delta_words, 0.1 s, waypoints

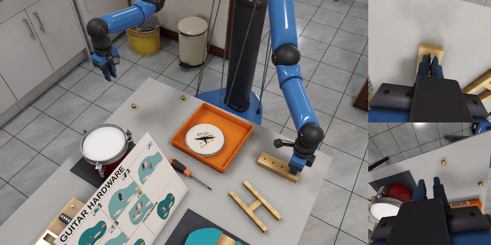R -329 880 957, -1 100 -1, 64 2 77, 18. L 378 1057 608, 0 100 0, -54 0 -84, 8. Base. Camera 1100, -3 78 63, 100 3 0

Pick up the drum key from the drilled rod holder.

R right 0 ccw 1 L left 1 tipright 1 close 8 B500500500
